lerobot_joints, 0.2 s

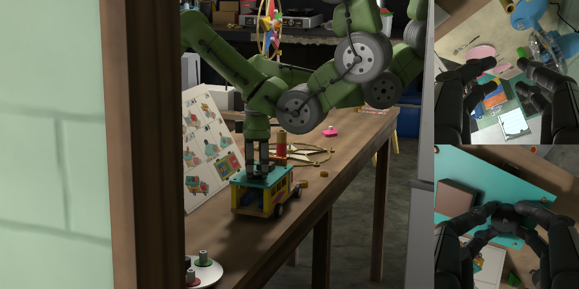R joints -44 -8 40 72 49 -133 -38, 371 81 121, -1 0 -100, -65 76 1, 22, tips 19 -20 146, 18 18 146, -18 16 147, -18 -18 147. L joints 16 -18 52 94 149 100 27, 574 340 323, 68 20 -71, 13 92 38, 25, tips 18 20 147, 18 -21 147, -18 -20 146, -18 20 147. Torso joints 834. Base. Camera -640 1465 677, 61 -74 -27, -77 -63 -1
{"right_j1.pos": -43.6, "right_j2.pos": -7.7, "right_j3.pos": 40.2, "right_j4.pos": 72.0, "right_j5.pos": 49.2, "right_j6.pos": -132.6, "right_j7.pos": -38.0, "right_grip.pos": 17, "right_thumb_x.pos": 18.6, "right_thumb_y.pos": -20.2, "right_thumb_z.pos": 146.1, "right_index_x.pos": 18.4, "right_index_y.pos": 17.8, "right_index_z.pos": 146.4, "right_middle_x.pos": -18.4, "right_middle_y.pos": 15.6, "right_middle_z.pos": 146.8, "right_ring_x.pos": -18.4, "right_ring_y.pos": -17.9, "right_ring_z.pos": 146.5, "left_j1.pos": 16.0, "left_j2.pos": -18.1, "left_j3.pos": 52.1, "left_j4.pos": 94.1, "left_j5.pos": 149.3, "left_j6.pos": 99.7, "left_j7.pos": 26.9, "left_grip.pos": 20, "left_thumb_x.pos": 18.4, "left_thumb_y.pos": 20.3, "left_thumb_z.pos": 146.9, "left_index_x.pos": 18.4, "left_index_y.pos": -20.7, "left_index_z.pos": 146.7, "left_middle_x.pos": -18.4, "left_middle_y.pos": -20.5, "left_middle_z.pos": 146.2, "left_ring_x.pos": -18.4, "left_ring_y.pos": 20.4, "left_ring_z.pos": 146.6, "t1.pos": 834.4, "forward.pos": 0.0, "left.pos": 0.0, "turn_left.pos": 0.0}

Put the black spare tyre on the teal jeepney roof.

{"right_j1.pos": -43.6, "right_j2.pos": -7.7, "right_j3.pos": 40.2, "right_j4.pos": 72.0, "right_j5.pos": 49.2, "right_j6.pos": -132.6, "right_j7.pos": -38.0, "right_grip.pos": 23, "right_thumb_x.pos": 18.6, "right_thumb_y.pos": -26.2, "right_thumb_z.pos": 146.1, "right_index_x.pos": 18.4, "right_index_y.pos": 24.3, "right_index_z.pos": 146.4, "right_middle_x.pos": -18.4, "right_middle_y.pos": 23.6, "right_middle_z.pos": 146.9, "right_ring_x.pos": -18.4, "right_ring_y.pos": -24.4, "right_ring_z.pos": 146.6, "left_j1.pos": 16.0, "left_j2.pos": -18.2, "left_j3.pos": 52.1, "left_j4.pos": 94.1, "left_j5.pos": 149.3, "left_j6.pos": 99.7, "left_j7.pos": 26.9, "left_grip.pos": 20, "left_thumb_x.pos": 18.4, "left_thumb_y.pos": 20.6, "left_thumb_z.pos": 146.5, "left_index_x.pos": 18.4, "left_index_y.pos": -21.4, "left_index_z.pos": 146.8, "left_middle_x.pos": -18.4, "left_middle_y.pos": -19.7, "left_middle_z.pos": 146.2, "left_ring_x.pos": -18.4, "left_ring_y.pos": 20.4, "left_ring_z.pos": 146.9, "t1.pos": 834.4, "forward.pos": -0.1, "left.pos": -0.1, "turn_left.pos": 0.0}
